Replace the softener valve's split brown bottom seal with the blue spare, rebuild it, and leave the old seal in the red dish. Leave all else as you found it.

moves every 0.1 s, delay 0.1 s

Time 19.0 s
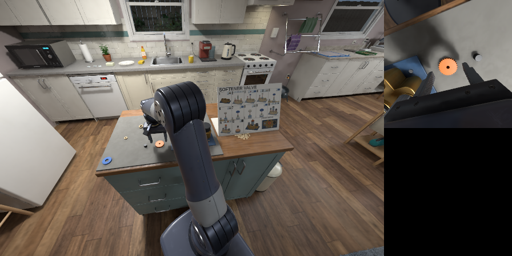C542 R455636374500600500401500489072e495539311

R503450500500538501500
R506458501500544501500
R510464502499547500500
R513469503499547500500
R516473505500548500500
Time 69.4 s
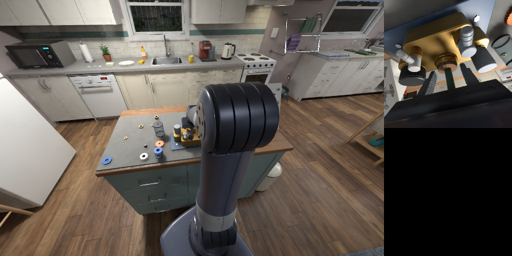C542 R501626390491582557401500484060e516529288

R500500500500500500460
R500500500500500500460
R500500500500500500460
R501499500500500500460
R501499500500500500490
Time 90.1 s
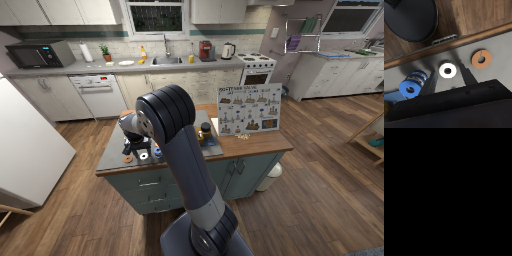C542 R438644352500600500401500484056e489538303

R501499500500500500460
R501499500500500500460
R501499500500500500460
R501499499500500500460
R501500499500500500490
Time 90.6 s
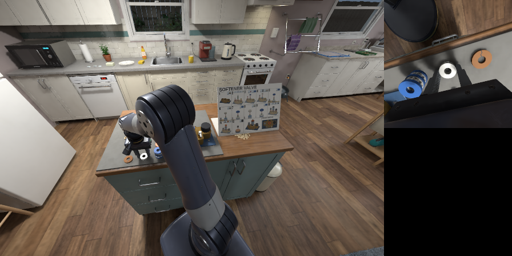C542 R438644352500600500401500484041e489538303

R501500500500500500490
R501499500500500500490
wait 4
R501494500
R501485500
R501470500
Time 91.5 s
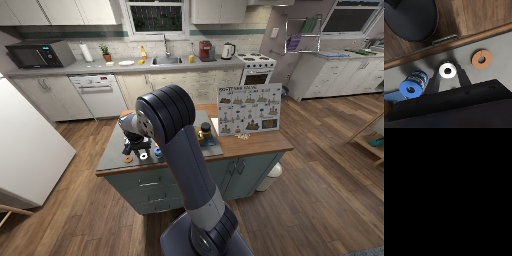C542 R438644352500600500401500484040e489538303

R502456500
R504444501
R509439503
R518442509
R528448515
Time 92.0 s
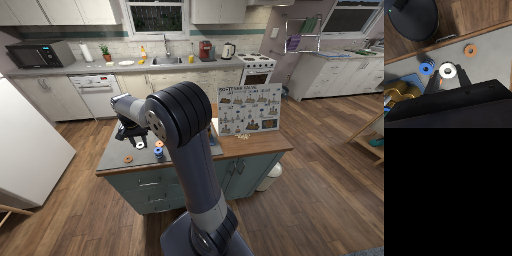C542 R440619353500600501401500484040e497534296

R540459522
R548472527
R553484530
R555493532
R556499533
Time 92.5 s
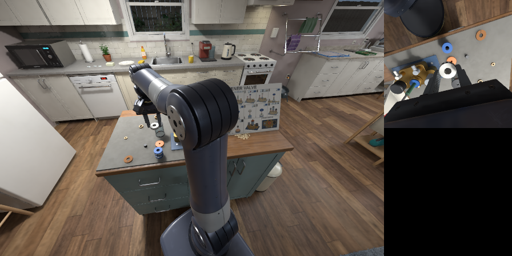C542 R461600365500600500401500484040e506531294

R556501532
R555502531
R552502530
R543502525
R531501517
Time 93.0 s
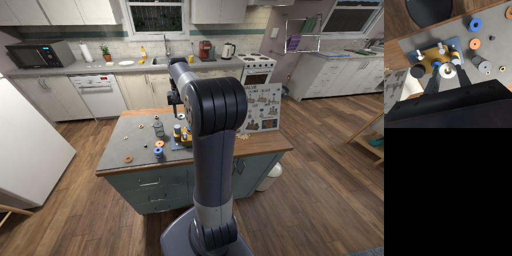C542 R491599383499600500401499484040e512532301

R520501511
R511500506
hold
R501500501
hold
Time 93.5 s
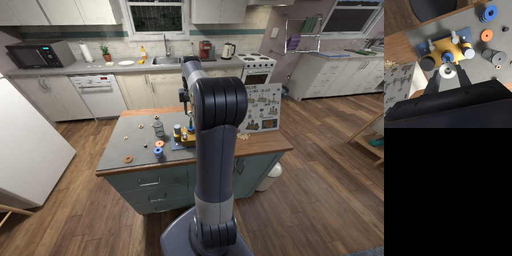C542 R501600388500600500401500484040e514534305

hold
hold
hold
hold
R500500499
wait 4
R500501500
R500502500
R500504500
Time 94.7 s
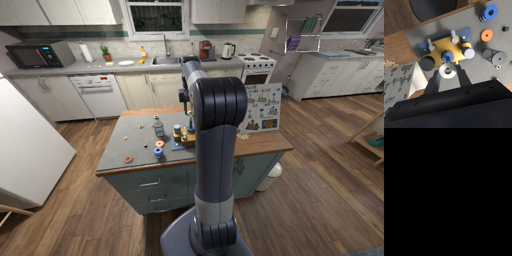C542 R500600388500600500401500484040e513534305

R500505500
R500505500
R501505499
R501505499
R500505500
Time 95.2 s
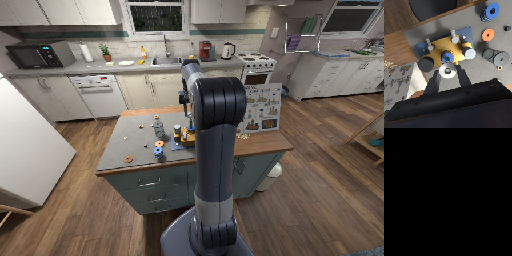C542 R500603388500600500401500484040e513534306

R500505500
R500505499
R501504499
R501504500
R500505500
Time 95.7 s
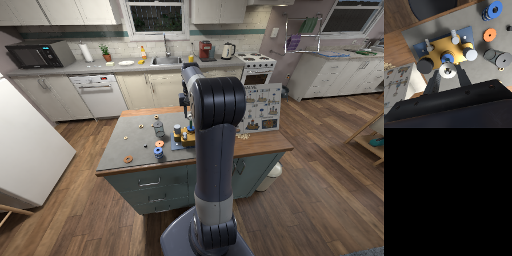C542 R500606388500600500401500484040e513534306

R500505499
R500505499
R501505500
R501505500
R500504499
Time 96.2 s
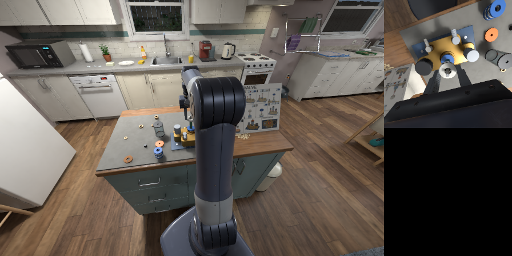C542 R500609389500600500401500484040e513534306

hold
hold
R501499500
hold
R501505500
R500513499
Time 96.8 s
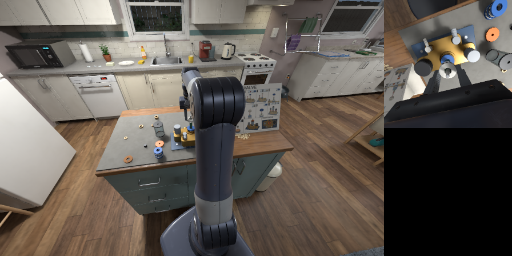C542 R500610389500600500401500484040e513534307

R500520499
R500522500
R500520500
R500517500
R500513499
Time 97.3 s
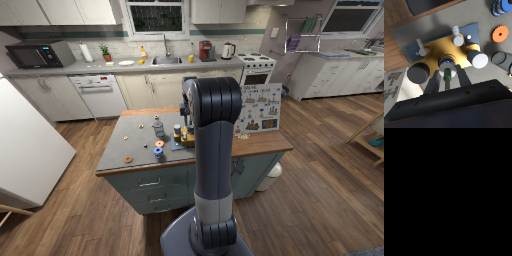C542 R500621389500600500401500484040e513535309

R501508499
R501504500
hold
R500501500
hold
hold
R500500500
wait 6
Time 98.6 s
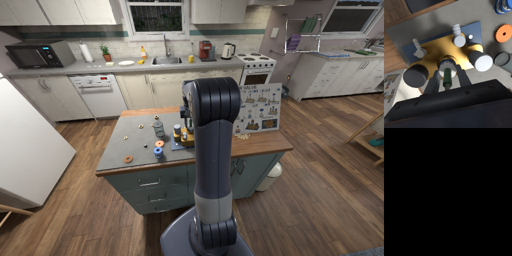C542 R500624389500600500401500484040e513536310

hold
R500500500500500500516
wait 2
R501499499
R501496499
R501483499
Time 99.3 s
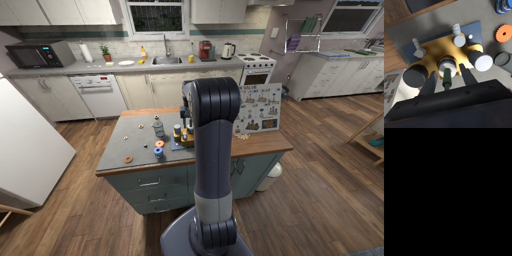C542 R500624389500600500401500484056e513536310

R500468499
R500454498
R499447497500500500504
R496457495
R489474490
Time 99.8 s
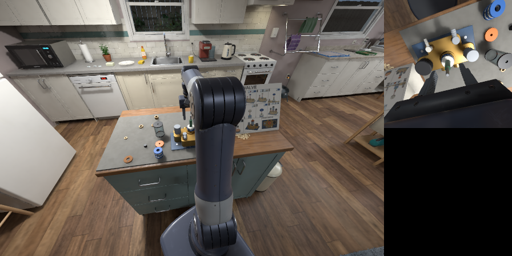C542 R500606388500600500401500484057e513534306

R477494482
R466510473
R458520467
R454522464
R453523463
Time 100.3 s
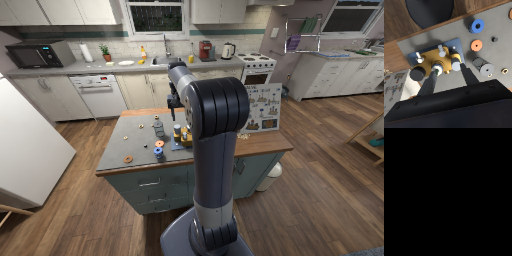C542 R486604377501600500401501484060e511532297

R454524463
R456528465
R461531469
R473532479
R486529488
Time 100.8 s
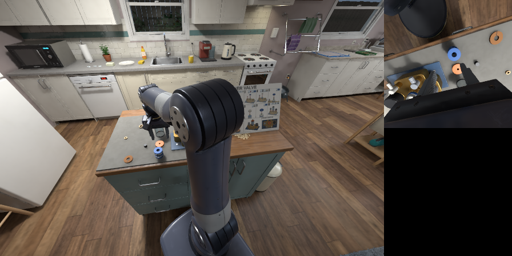C542 R462618358501600501401501484060e506531292

R495520495
R499511499
R501505501
hold
hold
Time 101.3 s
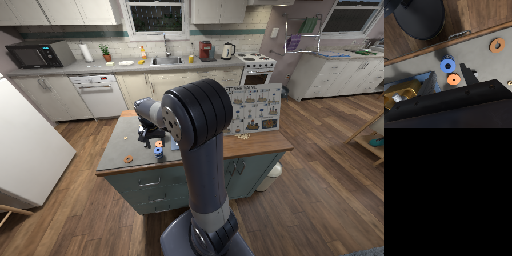C542 R458628355500600500401500484060e503532295

hold
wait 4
R501512500
R501525501
R501532501
R500533500
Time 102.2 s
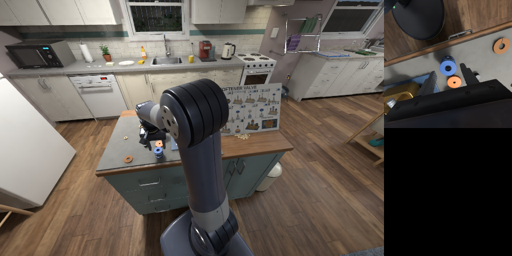C542 R458633356500600500401500484060e502533297

R500524500
R501515500
R501508500
R501504499
hold
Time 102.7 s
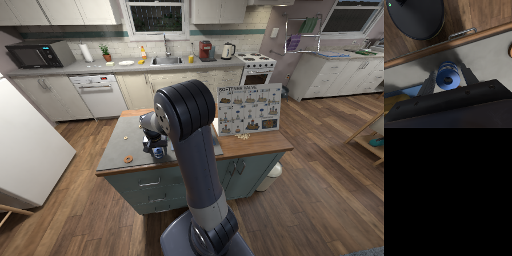C542 R458645356500600500401500484060e498535302

hold
R500499500500501500460
R500499500500501500460
R501500500500500500460
R501500500500500500460
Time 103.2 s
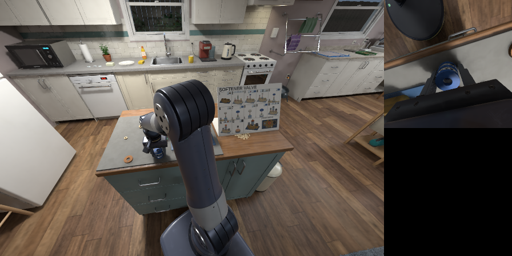C542 R458646356500600500401500485046e498535302

R501500500500500500490
R501500500500500500490
R501500500500500501490
hold
hold
hold
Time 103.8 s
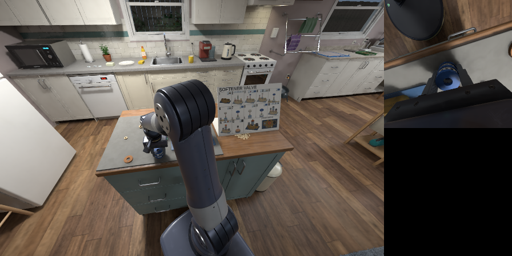C542 R458646356500600500401500485045e498535302

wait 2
R501494500
R501486499
R500471499
R500457500
R502446500
R505441502
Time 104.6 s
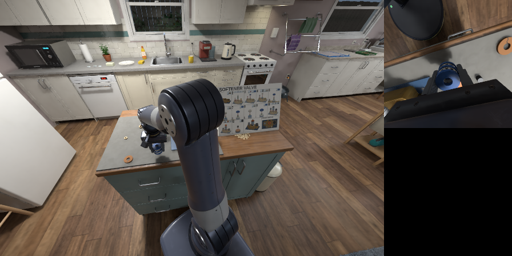C542 R458634356499600500401500485045e502533297

R513442508
R521445515
R532456524
R541470531
R547485535500500499500
